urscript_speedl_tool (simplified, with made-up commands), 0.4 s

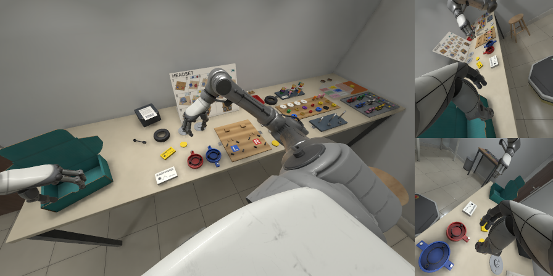R -48 455 431, 0 100 0, -89 0 -45, 41, tips 14 22 134, 26 80 136, 7 79 135, -11 44 72. L -454 455 156, 0 100 0, -74 0 -67, 60, tips 12 -13 134, 25 -88 135, 7 -89 135, -11 -43 71. Base. Camera 628, 0 76 65, 100 0 0

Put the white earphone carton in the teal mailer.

right: speedl(in_tool([0.002, 0.001, -0.001, 0.00, 0.00, 0.00]), a=5)
right: rq_move(153)
right: set_thumb([0.000, 0.000, 0.000])
right: set_index([0.000, 0.000, 0.000])
right: set_middle([0.000, 0.000, 0.000])
right: set_ring([0.000, 0.000, 0.000])
left: speedl(in_tool([0.013, -0.040, 0.008, 0.01, 0.00, 0.28]), a=5)
left: rq_move(105)
left: set_thumb([0.000, 0.000, 0.000])
left: set_index([0.000, 0.000, 0.000])
left: set_middle([0.000, 0.000, 0.000])
left: set_ring([0.000, 0.000, 0.000])
set_base([0.000, 0.002, 0.000])
